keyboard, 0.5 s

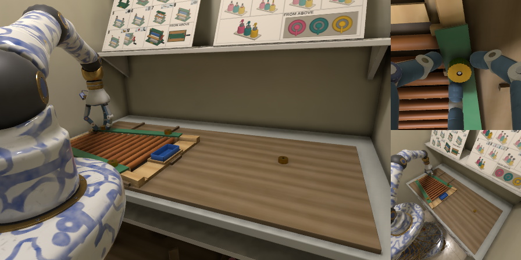R -386 291 964, 1 100 0, 87 -1 49, 36, tips 0 -26 147, 23 13 147, -22 13 147. Base. Camera 1147, -2 32 95, 100 5 0

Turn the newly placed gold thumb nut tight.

> d4 w2 q3
